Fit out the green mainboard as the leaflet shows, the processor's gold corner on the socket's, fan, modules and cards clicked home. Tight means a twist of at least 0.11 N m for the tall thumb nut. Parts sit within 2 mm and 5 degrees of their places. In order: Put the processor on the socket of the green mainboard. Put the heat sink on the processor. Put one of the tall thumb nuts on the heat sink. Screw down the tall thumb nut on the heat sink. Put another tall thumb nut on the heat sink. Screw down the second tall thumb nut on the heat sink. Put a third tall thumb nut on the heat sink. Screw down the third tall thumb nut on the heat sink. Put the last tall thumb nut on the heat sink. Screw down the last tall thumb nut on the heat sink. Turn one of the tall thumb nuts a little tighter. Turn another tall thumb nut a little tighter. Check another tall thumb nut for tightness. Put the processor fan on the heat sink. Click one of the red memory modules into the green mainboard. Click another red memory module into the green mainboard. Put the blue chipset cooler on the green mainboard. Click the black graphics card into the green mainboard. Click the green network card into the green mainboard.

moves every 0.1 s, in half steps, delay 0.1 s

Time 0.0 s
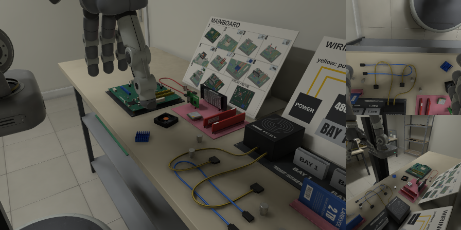C528 R476539356500600500450500587152t500408676i530590678m500590678r470590678e385442383

hold
Ri500503499r500503499
Ri500513494r500513494
Ri500520490r500520490
Ri500528482r500528482
Ri500522485r500522485
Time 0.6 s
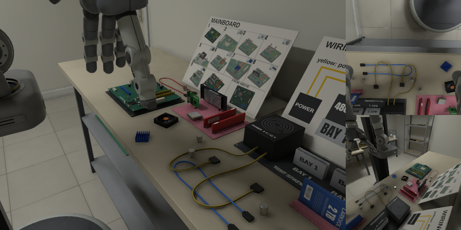C528 R476539356500600500450500587152t500408676i530605672m500590678r470605672e385442383

Ri500515489r500515489
Ri500508494r500508494
hold
hold
Re504498511
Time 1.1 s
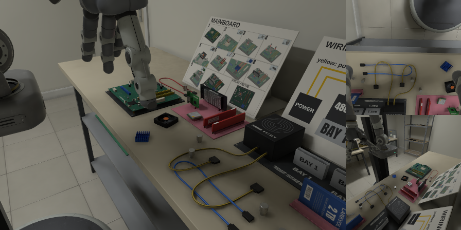C528 R476539356500600500450500587152t500407676i530624657m500590678r470624657e385442383

Re511494530
Re514494540
Re515496535
Re512498528
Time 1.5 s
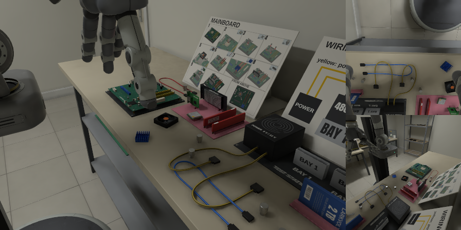C528 R476539356500600500450500587152t500407676i530624658m500590678r470624658e387441388

Re510498522
hold
Re504500511
hold
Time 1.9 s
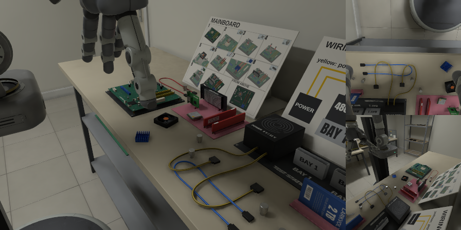C528 R476539356500600500450500587152t500407676i530624658m500590678r470624658e390440393

Re503500509
hold
hold
hold
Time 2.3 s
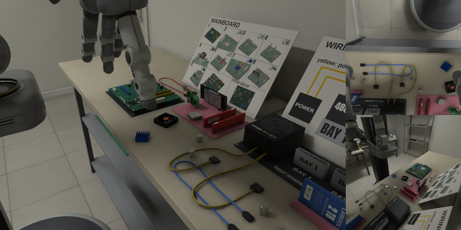C528 R476539356500600500450500587152t500407676i530624658m500590678r470624658e390440395

Re505498507
hold
hold
hold
